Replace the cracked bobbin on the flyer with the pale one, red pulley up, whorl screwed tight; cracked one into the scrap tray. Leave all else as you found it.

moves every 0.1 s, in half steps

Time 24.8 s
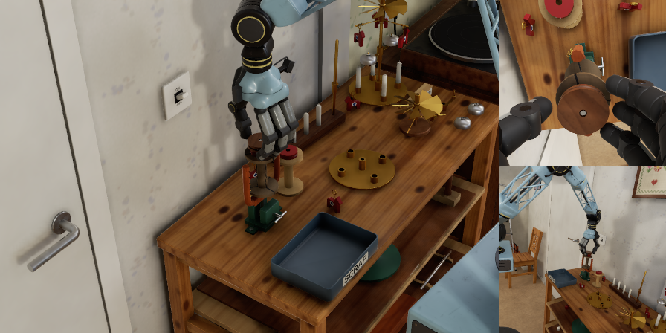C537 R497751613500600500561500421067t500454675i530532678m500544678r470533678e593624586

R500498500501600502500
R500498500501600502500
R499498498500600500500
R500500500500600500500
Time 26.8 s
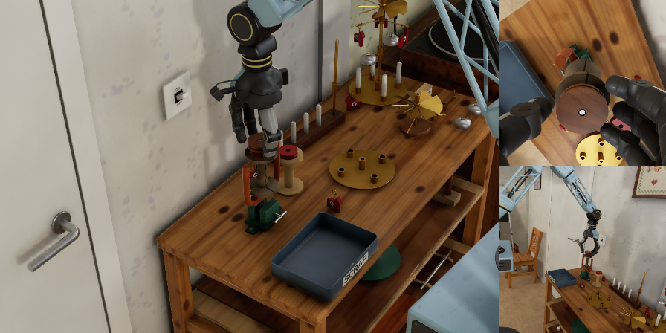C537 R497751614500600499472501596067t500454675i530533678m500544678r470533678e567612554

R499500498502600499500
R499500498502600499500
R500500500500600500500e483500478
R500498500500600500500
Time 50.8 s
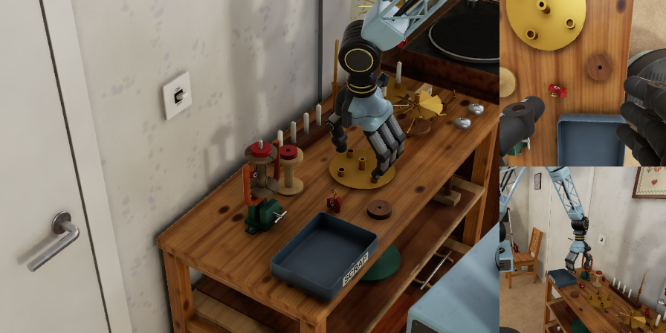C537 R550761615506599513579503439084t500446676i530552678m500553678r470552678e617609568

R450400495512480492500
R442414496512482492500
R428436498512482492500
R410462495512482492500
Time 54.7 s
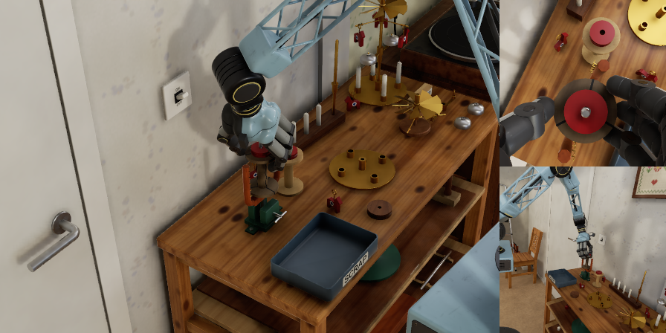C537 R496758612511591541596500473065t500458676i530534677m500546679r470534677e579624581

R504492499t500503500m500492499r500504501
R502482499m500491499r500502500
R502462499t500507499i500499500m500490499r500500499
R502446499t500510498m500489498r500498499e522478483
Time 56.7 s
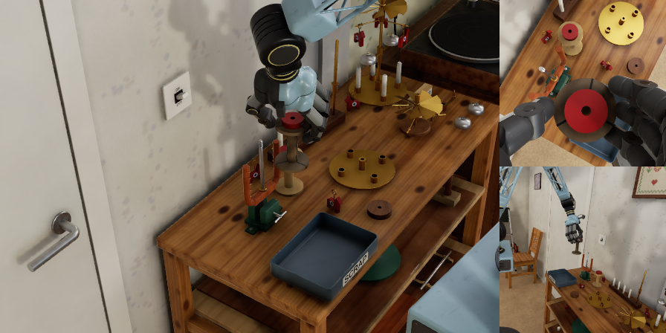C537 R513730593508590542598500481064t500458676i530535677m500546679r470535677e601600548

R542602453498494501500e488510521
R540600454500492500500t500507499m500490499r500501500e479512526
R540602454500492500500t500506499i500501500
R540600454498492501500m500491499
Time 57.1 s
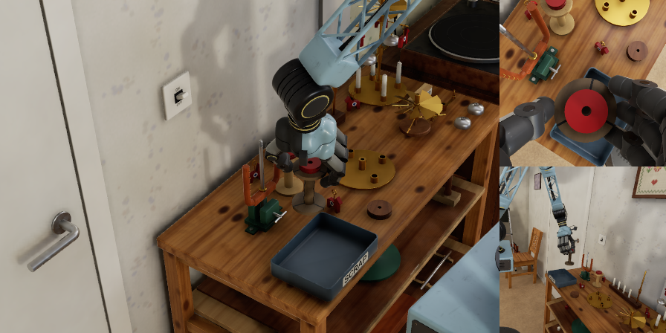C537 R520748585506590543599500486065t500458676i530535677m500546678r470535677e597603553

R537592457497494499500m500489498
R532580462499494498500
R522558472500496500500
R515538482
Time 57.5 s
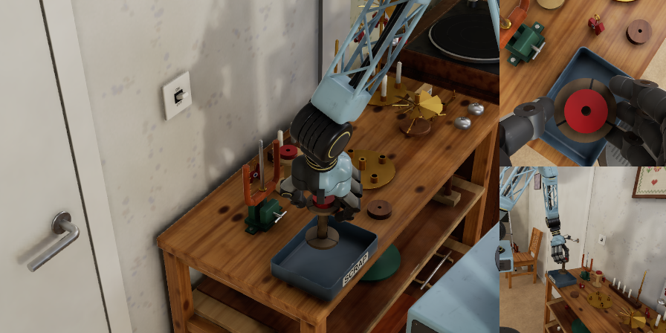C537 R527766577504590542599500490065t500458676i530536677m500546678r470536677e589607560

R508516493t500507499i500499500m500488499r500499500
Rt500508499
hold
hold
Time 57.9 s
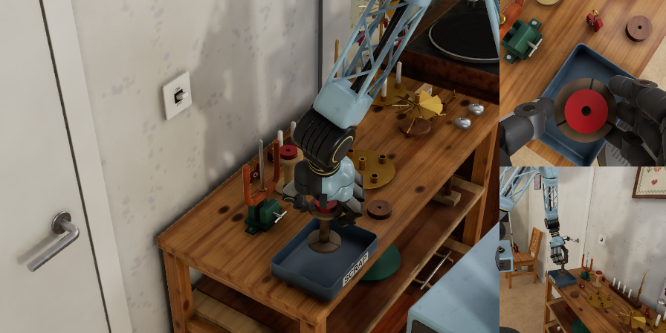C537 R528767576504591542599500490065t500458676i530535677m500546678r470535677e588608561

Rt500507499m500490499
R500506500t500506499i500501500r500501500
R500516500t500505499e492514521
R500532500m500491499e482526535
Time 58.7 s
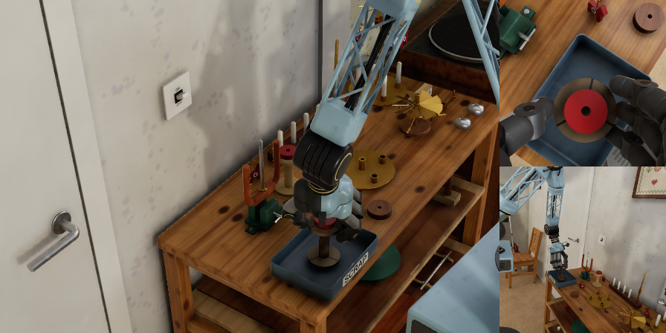C537 R528778576505591542599500490065t500458676i530536677m500546678r470536677e581617572

R501520497
Rm500489499
R502504499m500490499
Rt500507499
Rt500506499i500501500m500491499r500501500
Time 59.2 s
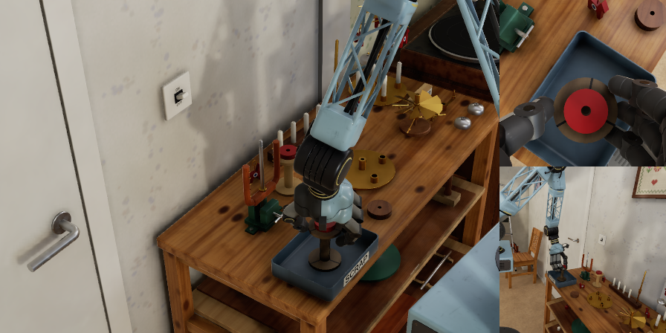C537 R528780576504590542599500490064t500458676i530535677m500546678r470535677e578619574

hold
Rt500487500i500509501m500508500r500509501
Rt500477499m500513500r500509501
Rt500475499m500515500
Rt500488499m500506500
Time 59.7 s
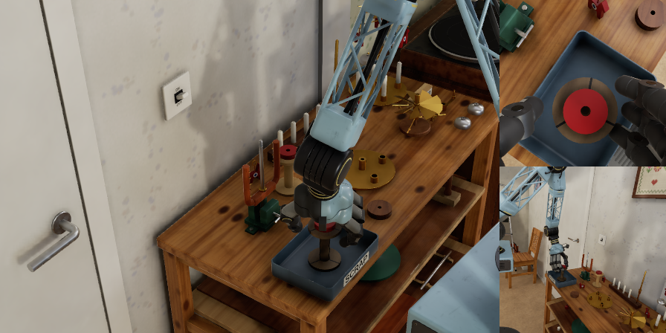C537 R528781576504591542599500490086t500444676i530543678m500554678r470543678e578619574

Rt500502500m500497500
Rt500508501m500494500
Rt500508501
hold
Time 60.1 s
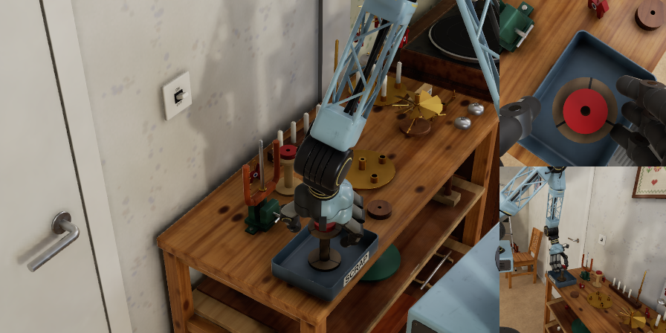C537 R528781576504591542599500490088t500442676i530544678m500554678r470544678e578619574

hold
hold
R500492500t500501500i500508500m500499500r500508500
R500482500t500498500i500512500m500502500r500511500
R501466502r500510500
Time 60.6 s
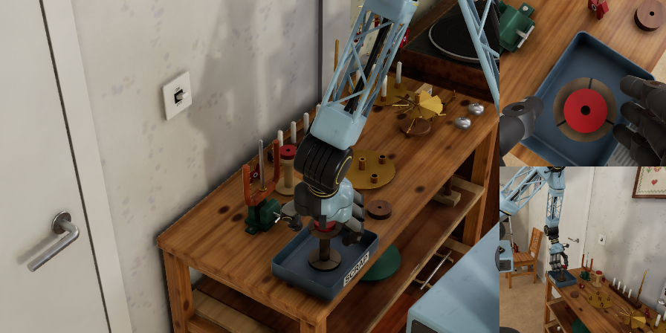C537 R528779576504591542599500490085t500445676i530550679m500553678r470550678e579617572

R499454504
R497440516499504504500e552456454
R494428527496508508500e567452447
R491420545495514512500e574452443
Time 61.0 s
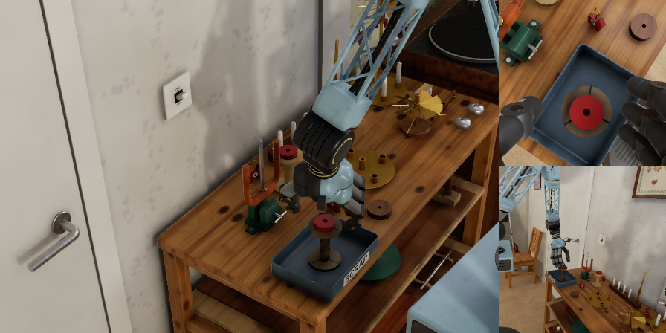C537 R527768579503591541599502487088t500443676i530555678m500555678r470555678e589609563

R487420559494518514500
R485424572493520517500
R484428581493522519500
R480442588494522521500
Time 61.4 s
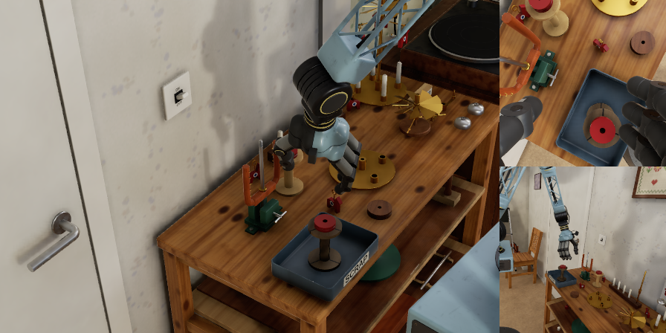C537 R525754590499593537596511476088t500443676i530555678m500555678r470555678e602602554

R478460595494524521500
R477482604492524521500
R476496609494524521500e523532566
R477514606494522521500e516540577
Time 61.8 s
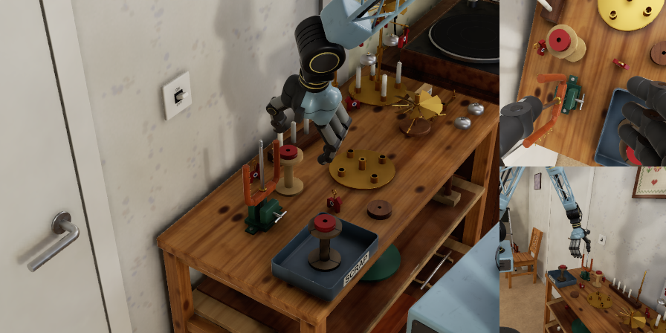C537 R519747612491594533587524457088t500443676i530556678m500555678r470555678e608605561

R478530602494522521500e506544578
R480548595494522521500e495546577
R481562586496524520500e488550575
R482566573495522518500e485550566
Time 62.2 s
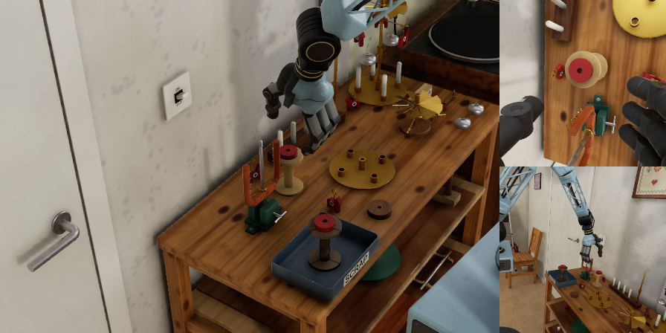C537 R515755631483594531575532443088t500443676i530556678m500555678r470555678e608615578

R486560561497518516500e486544555
R491544543497512511500e489532537
R494528527499508509500e492518521
R495514512e494508508
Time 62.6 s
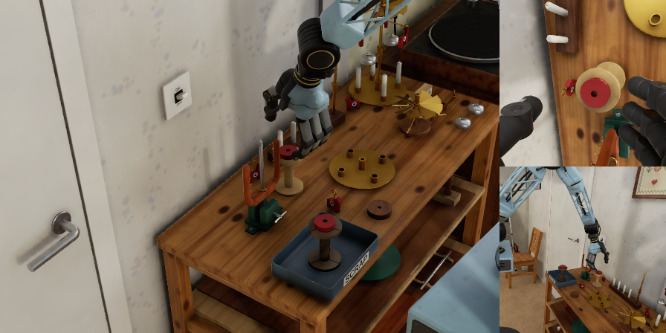C537 R512765641478593530566536434088t500443676i530556678m500555678r470555678e607623587

Re496500501
hold
hold
hold
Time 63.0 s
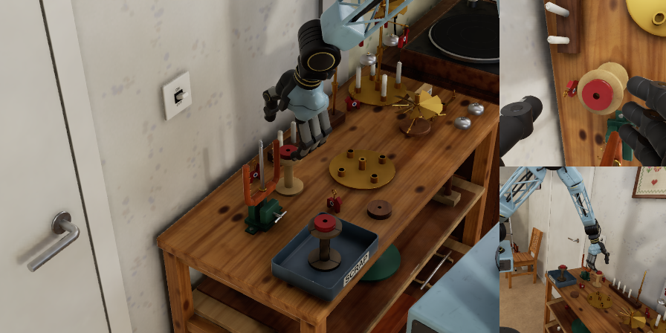C537 R512766642478593530566537434088t500443676i530556678m500555678r470555678e606623587

R500504500497500497500t500503500i500497500m500497500r500497500
R499508503491500492500i500499500m500499500r500498500
R499518504483500487500t500511500i500494500m500495500r500494500
R497526503476500483500t500502500i500498500m500498500r500498500
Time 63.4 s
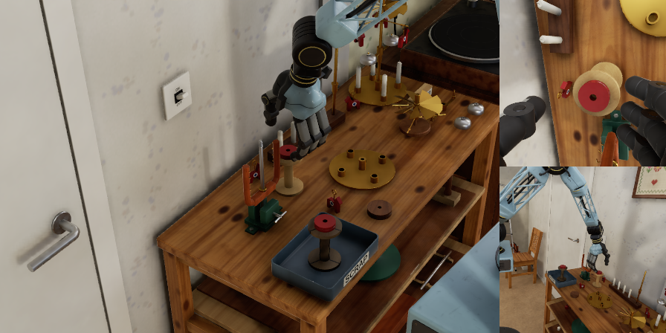C537 R512768642484596523568528432080t500448676i530552678m500552678r470552678e607627591

R499532503470500480500t500505500i500497500m500496500r500496500
R497532503470500478500t500497500i500500499m500500499r500501500
R497534503475500481500
R498536501481500485500m500501500r500501500
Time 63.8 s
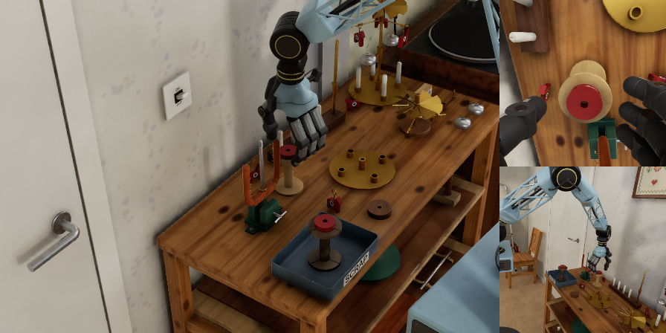C537 R512775642497600504570505429080t500447676i530551678m500551678r470551678e605641603

R500536500489500491500
R501532502494500496500i500500501
R500524500
R498514501
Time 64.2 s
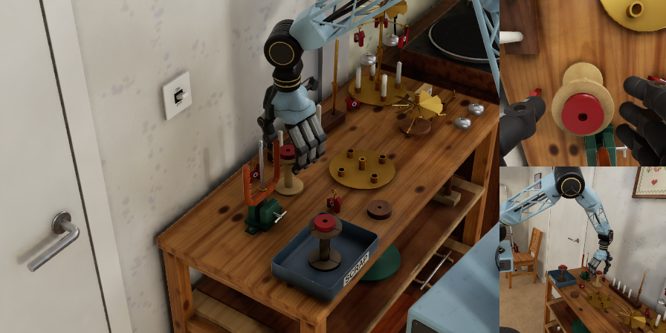C537 R512780642500600500570500429081t500447676i530552678m500551678r470551678e602647608

hold
hold
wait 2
Rt500503500i500497500m500497500r500497500
Rt500505500i500495500m500495500r500495500
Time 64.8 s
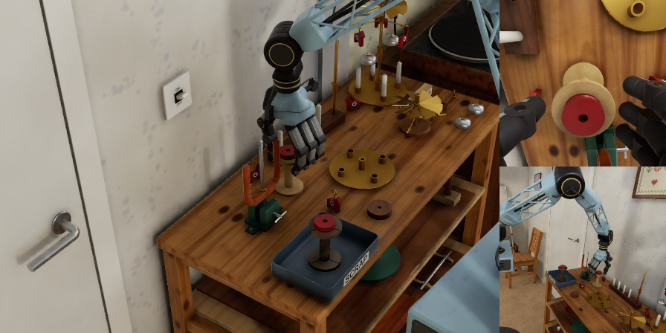C537 R512781642500600500570500429079t500448676i530550678m500550678r470550678e602647608

Rm500495500r500495500
Rt500505500i500495500m500495500r500495500
Rt500505500i500495500m500495500r500495500
Rt500505500i500495500m500495500r500495500
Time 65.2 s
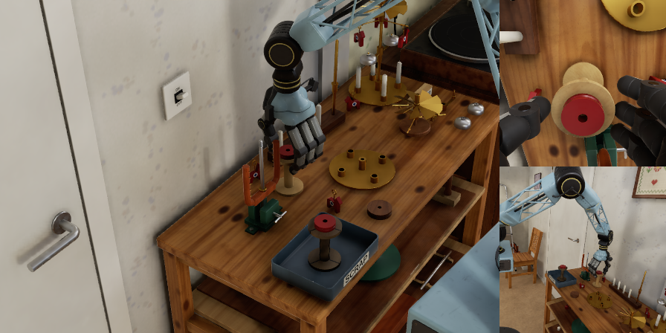C537 R512781642500600500570500429068t500453676i530544678m500545678r470544678e602647608

Rt500505500i500495500m500495500r500495500
Rt500500499i500495500m500500499r500495500
Rt500499500i500494500r500495500
Ri500494500r500495500
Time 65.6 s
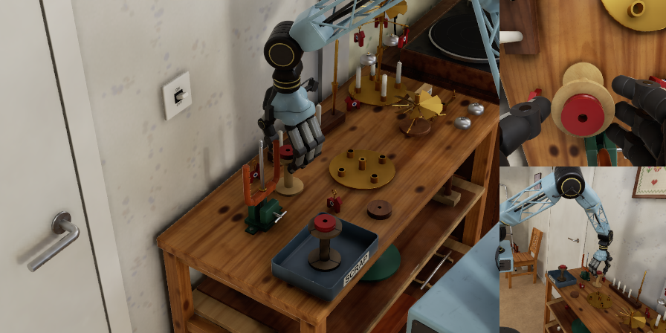C537 R512781642500600500570500429068t500453676i530539679m500545678r470539678e602647608

Ri500494500m500500501r500495500
Ri500494500m500500501r500495500
Ri500494500r500495500
Ri500494500r500495500
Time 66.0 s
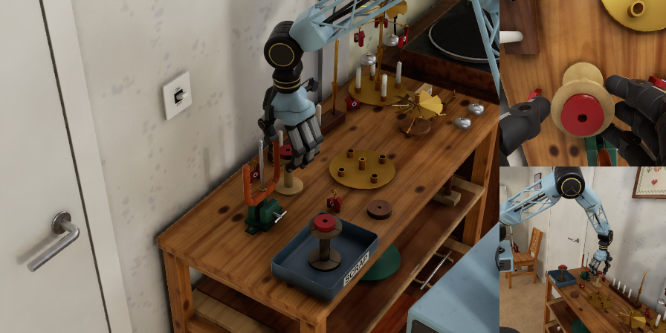C537 R512781642500600500570500429069t500453676i530532679m500545678r470533678e602647608

Ri500494500r500495500
Ri500499500r500499500
Rt500511498i500495498m500494499r500496499
Rt500522495i500491496m500489498r500491497
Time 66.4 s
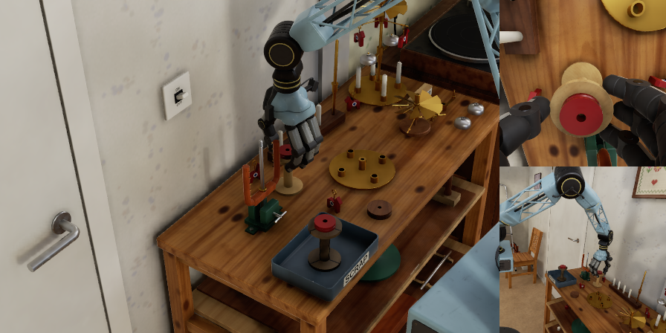C537 R512781642500600500570500429065t500454676i530529678m500543678r470531678e602647608

Rt500529493i500486496m500486498r500487496
Rt500526494i500486496
Rt500527494i500484496m500485498r500486497
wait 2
R502492499
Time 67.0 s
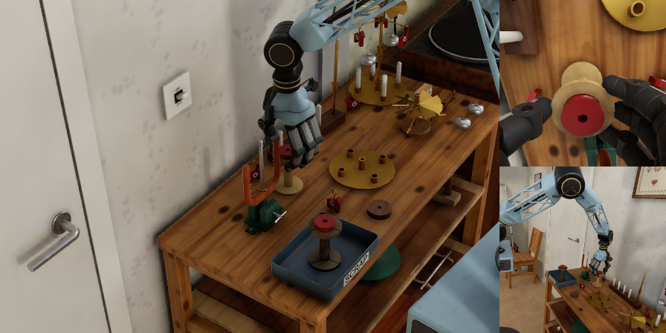C537 R512781642500600500570500429063t500456675i530529678m500542678r470530678e602647608

R502484499
R499464498
R497444497e514478485
R497420497
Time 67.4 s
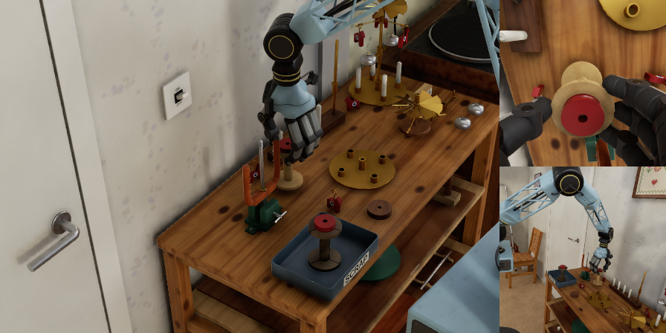C537 R512774642500600500570500429063t500456675i530529678m500542678r470530678e604644606

R497404497
R494392496
R493388492
R494386494
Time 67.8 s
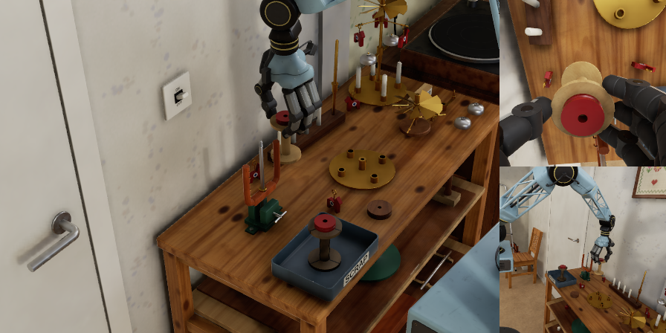C537 R511754641500600500570500429063t500456675i530529678m500542678r470530678e607635599

R494384494e514460466
R494386494
R491388492
R485398486
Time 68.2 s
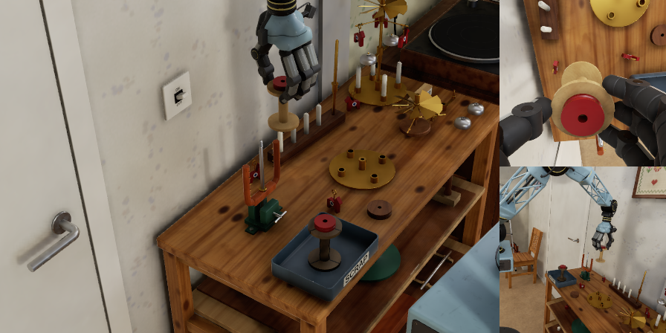C537 R510731640500600500570500429063t500456675i530529678m500542678r470530678e609627591

R473412475
R458440461
R443464447
R428490433
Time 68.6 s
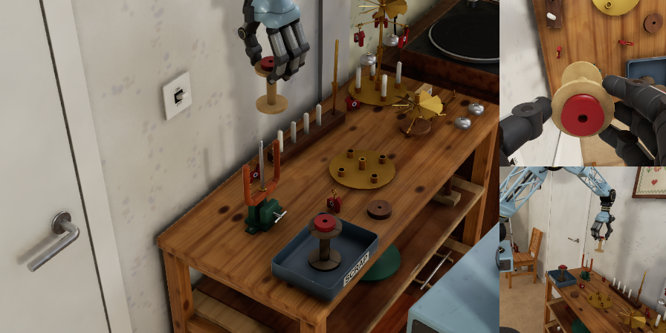C537 R502717632500600500570500429063t500456675i530529678m500542678r470530678e605622586

R424506428
R430516432
R442520443e459512505
R458518461e473512507
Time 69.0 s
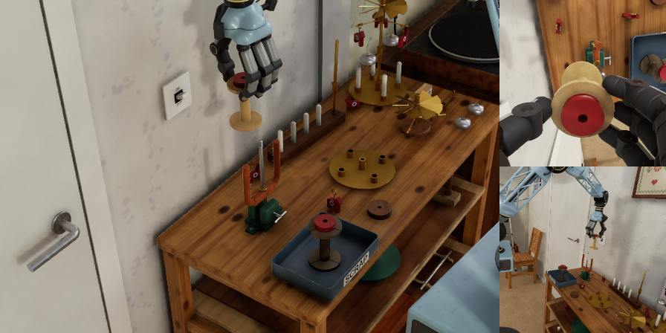C537 R488719619500600500570500429063t500456675i530529678m500542678r470530678e595623585

R474514477
R488506489
hold
hold
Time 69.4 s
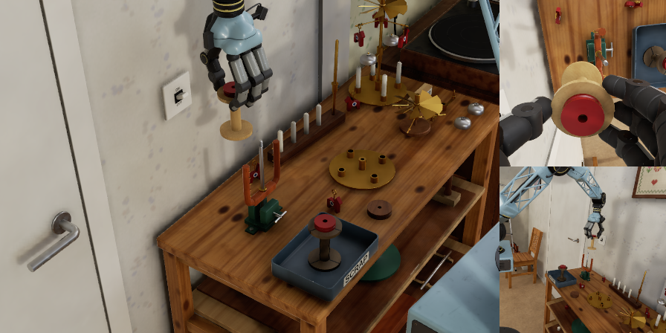C537 R484722616500600500570500429063t500456675i530529678m500542678r470530678e592624586

hold
hold
R508500498
R518502496
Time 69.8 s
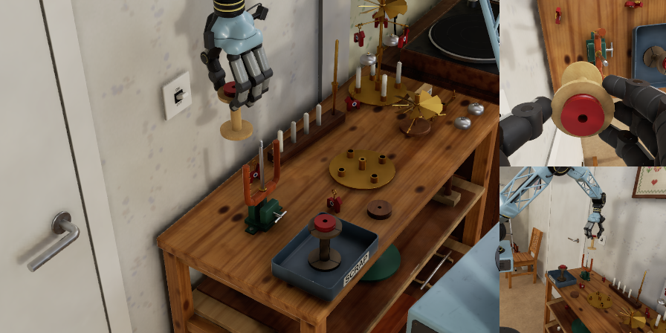C537 R485722616500600500570500429063t500456675i530529678m500542678r470530678e593624585

R532502494498500501500
R542502493
R548504491496500499500
R544506492
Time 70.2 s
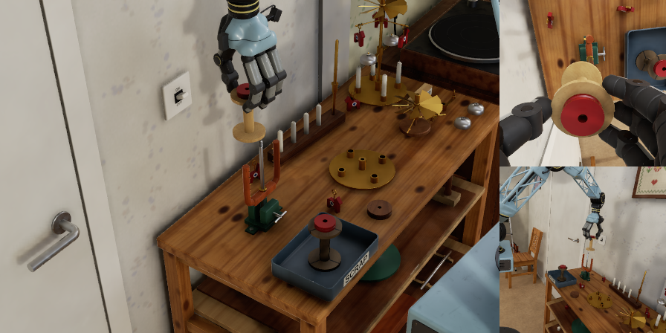C537 R492722614500600499570499429063t500456675i530529678m500542678r470530678e599621583

R530510495i500485496m500485497r500486496
R516512497
R506512498
R502508499
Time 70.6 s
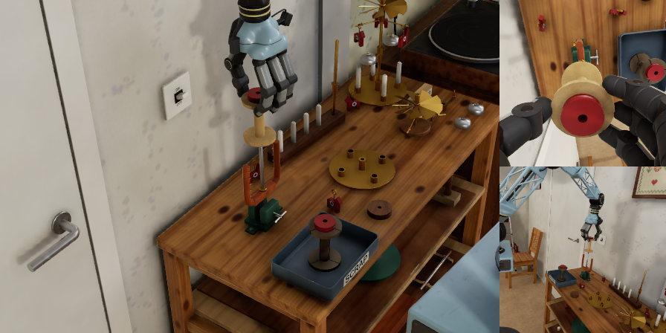C537 R496724613500600498570499429063t500456675i530529678m500542678r470530678e602620583

hold
hold
R500500500
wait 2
R500500500
R500502500
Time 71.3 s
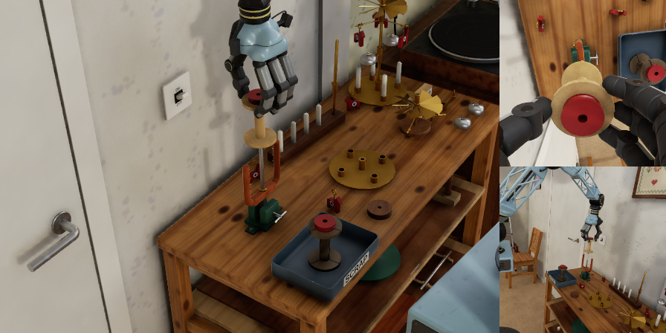C537 R497725613500600498570498429063t500456675i530529678m500542678r470530678e602620583

R500506500
R500510500
R500512500
R500516500
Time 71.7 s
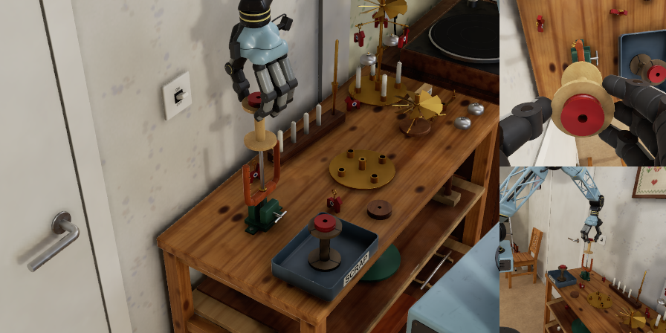C537 R497727613500600498570498429063t500456675i530529678m500542678r470530678e602621584

R500518500
R500518500
R500514500
R502510499
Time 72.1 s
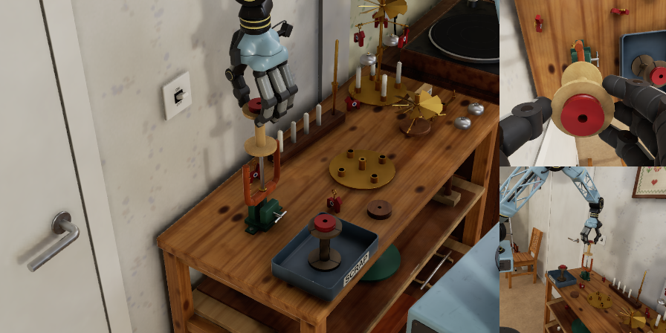C537 R497731613500600498570498429063t500456675i530529678m500542678r470530678e601622585

R500506500
hold
hold
hold
R500510500
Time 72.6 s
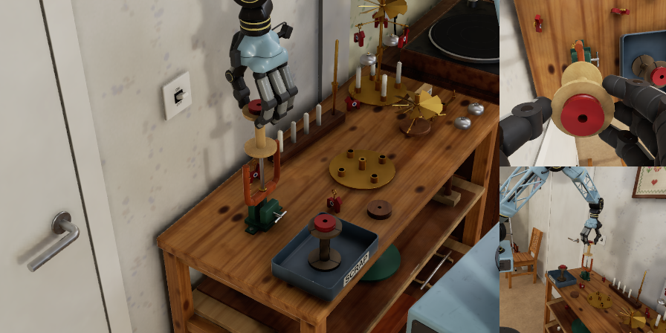C537 R497731613500600498570498429063t500456675i530529678m500542678r470530678e601622585

R500522500
R500542500
R500556500
R502568499
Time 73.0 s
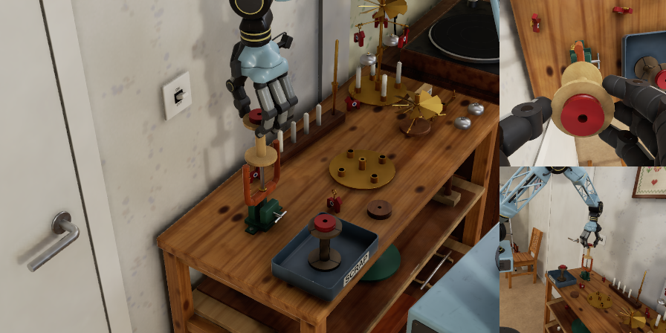C537 R497739613501600498570498429063t500456675i530529678m500542678r470530678e599624588

R500568500
R500568500
R500564500
R501552502
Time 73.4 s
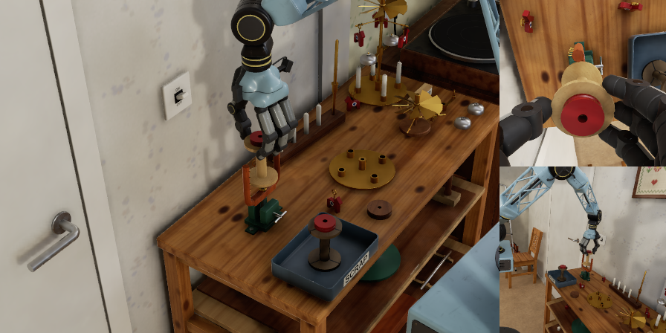C537 R497753613501600498570498429063t500456675i530529678m500542678r470530678e596629592

R500536500
R500522500
R500512500
hold
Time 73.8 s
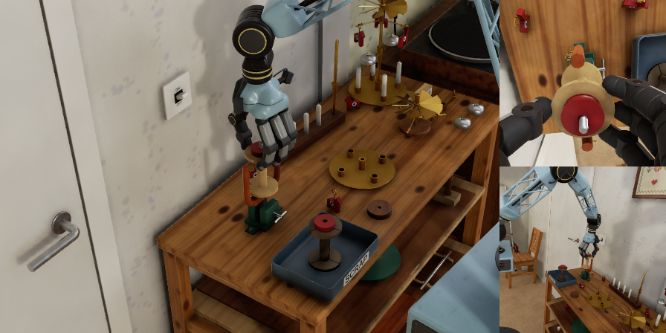C537 R497758613500600498570498429063t500456675i530529678m500542678r470530678e595631594

hold
Rt500485500i500511500m500514500r500511500
Rt500477499m500515501
Rt500475499i500512501m500515501r500512501
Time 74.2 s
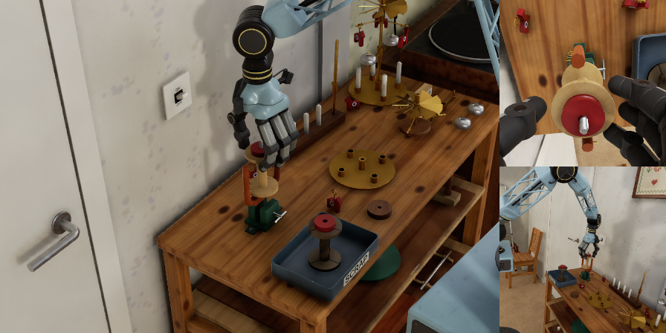C537 R497758614500600498570498429087t500443675i530537678m500554679r470538678e595631594

Rt500487499i500512500m500507499r500512500
Rt500503500i500507500m500499499r500507500
Rt500509501i500503500m500496500r500502500
Rt500509501m500496500r500499500
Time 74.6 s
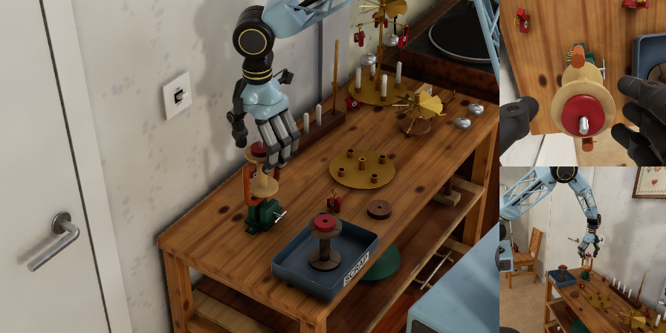C537 R497758613500600498570498429090t500441675i530545678m500555678r470546678e595631594

Rt500506501i500499500
hold
hold
hold
R500492500t500503500i500506500m500498500r500505500
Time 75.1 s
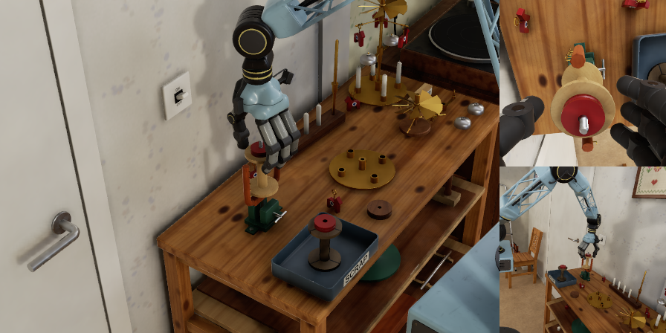C537 R497758613500600498570498429085t500445676i530545678m500553678r470545678e595631594

R500484500
R502468499t500502500m500498500e513492494
R502454499
R503438501
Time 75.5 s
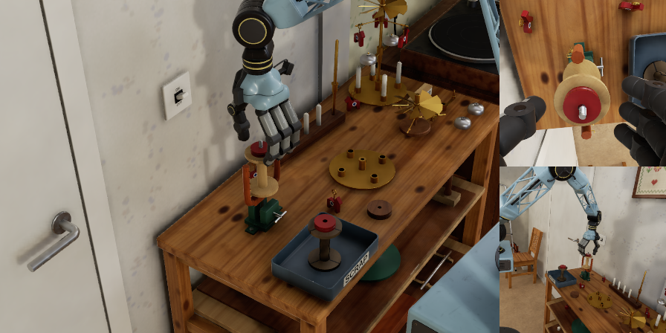C537 R497751613500600498570498429081t500447676i530550678m500551678r470550678e597629592

R504432501
R521438500503500501500
R542448501504498501500
R570466503505498503500
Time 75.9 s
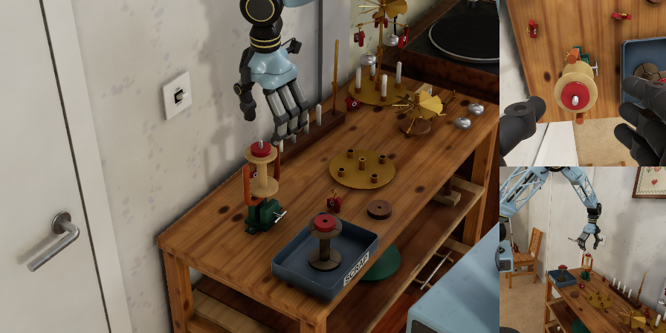C537 R502739614499600500571501429081t500447676i530550678m500551678r470550678e603622586

R591480502505496503500
R607494506505496503500
R610498502507498502500
R608502503506498500500
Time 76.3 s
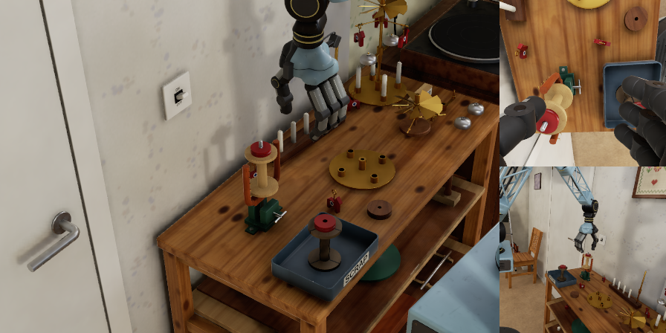C537 R523738615497600505572506431081t500447676i530550678m500551678r470550678e618614575

R606504504504498501500
R598516504504498501500
R590534505507498502500e548488468
R575560503507498502500e532498490
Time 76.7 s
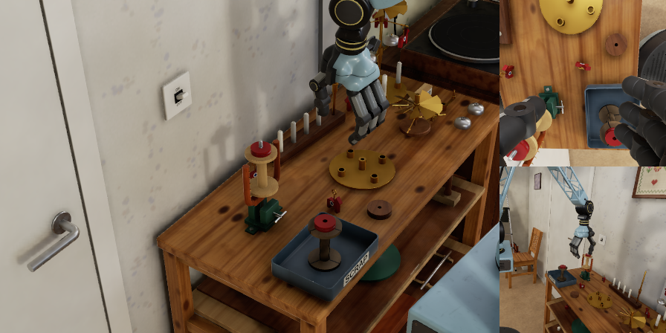C537 R542742615495599509573510432081t500447676i530550678m500551678r470550678e629609565

R562582503507498502500
R551598502507496502500
R544604500507496502500
R544606499507498502500
